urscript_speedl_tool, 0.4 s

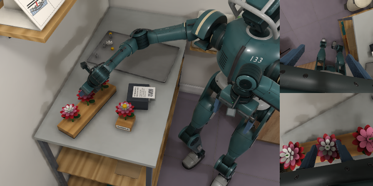R -267 1037 903, -48 82 30, 52 -1 85, 50. L 307 797 561, 0 100 0, -69 0 73, 110. Base. Camera 1197, 0 76 65, 100 0 0

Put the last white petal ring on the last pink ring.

speedl(in_tool([0.079, 0.155, 0.010, -0.09, 0.00, 0.14]), a=5) # right
rq_move(125) # right
speedl(in_tool([0.000, 0.000, 0.000, 0.00, 0.00, 0.00]), a=5) # left
rq_move(0) # left
set_base([0.000, 0.000, 0.000])
